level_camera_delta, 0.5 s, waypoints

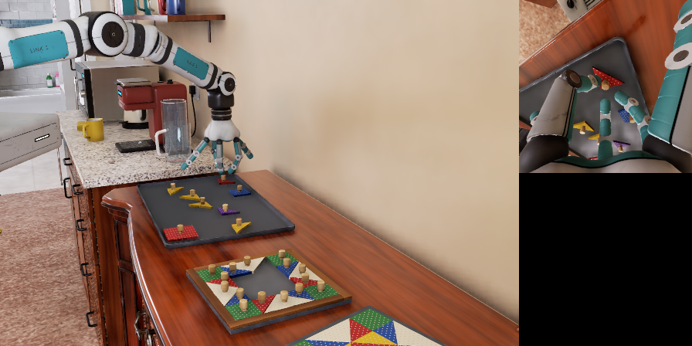R -114 448 1604, 0 100 0, 49 0 -87, 31, tips 0 -24 147, 112 -37 129, 14 19 146, -14 19 147, -111 -36 131. Camera 499, 0 28 96, 100 1 0

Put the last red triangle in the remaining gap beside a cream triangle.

R500522500500500500489t500507500i500500500m497496500r503496500l497499497
